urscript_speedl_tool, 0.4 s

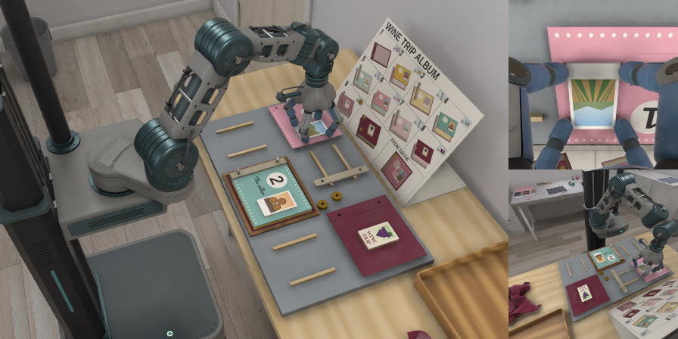R 153 1060 1114, 0 100 0, 41 0 91, 77, tips 0 -47 157, 49 0 157, 0 49 157, -49 0 158. Base. Camera 1111, 0 74 67, 100 0 0

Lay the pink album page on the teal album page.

speedl(in_tool([0.000, 0.000, -0.001, 0.00, 0.00, 0.00]), a=5)
rq_move(176)
set_thumb([0.000, 0.032, -0.008])
set_index([-0.045, 0.000, -0.012])
set_middle([0.000, -0.045, -0.012])
set_ring([0.047, 0.000, -0.013])
set_base([0.000, 0.000, 0.000])
